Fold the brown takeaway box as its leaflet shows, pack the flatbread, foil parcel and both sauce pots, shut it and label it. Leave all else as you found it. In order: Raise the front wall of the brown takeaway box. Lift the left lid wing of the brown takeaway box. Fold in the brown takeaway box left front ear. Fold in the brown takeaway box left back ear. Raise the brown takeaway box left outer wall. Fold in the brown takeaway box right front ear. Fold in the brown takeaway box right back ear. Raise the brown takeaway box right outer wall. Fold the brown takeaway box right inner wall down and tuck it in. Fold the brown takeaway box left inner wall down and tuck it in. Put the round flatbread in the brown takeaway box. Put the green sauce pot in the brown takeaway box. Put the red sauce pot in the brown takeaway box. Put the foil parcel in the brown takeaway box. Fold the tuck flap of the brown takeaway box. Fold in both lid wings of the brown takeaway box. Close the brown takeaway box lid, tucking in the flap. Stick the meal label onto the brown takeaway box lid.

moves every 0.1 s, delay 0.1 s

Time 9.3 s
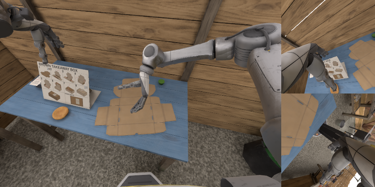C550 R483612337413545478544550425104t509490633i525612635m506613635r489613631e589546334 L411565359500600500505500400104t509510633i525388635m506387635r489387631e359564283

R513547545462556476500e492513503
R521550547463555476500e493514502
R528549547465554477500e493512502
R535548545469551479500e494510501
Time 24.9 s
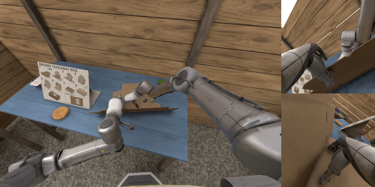C550 R479688373498600494400497494104t509490633i525612635m505615635r489613631e550582333 L471642344497587550505550414028t515480621i516419624m506453580r490456571e396632263

Rt500502500 L501531466e495506469
R502506496m500497502e497505498 L501537464t500500501e494505469
R506497495e506497502 L502540468e496504470
R511487493t500503501 L502540473e498503474
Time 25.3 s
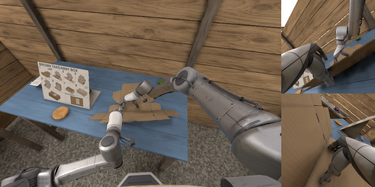C550 R480688373498600494400497494104t509490633i525612635m505615635r489613631e551583333 L472654330497586550505551414028t515480622i516419624m506453580r490456571e394635250

R519475490499501498500t500500501m501496501 L502537477e498502480
R526469483t500498500m501500499 L501533481e499501485
R532475473 L501530485e501501490
R533487467 L502527489
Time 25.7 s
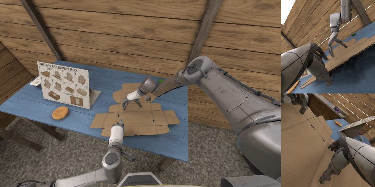C550 R487679368500600493400500495104t509491633i525612635m506612637r489613631e563571336 L473670320497586550505551414028t515480622i516419624m506453580r490456571e394636240

R529502467m500501499 L501522493
R522512470 L501516497
R513518478 L500509500499500500500
R507521487 L499504501498500500500
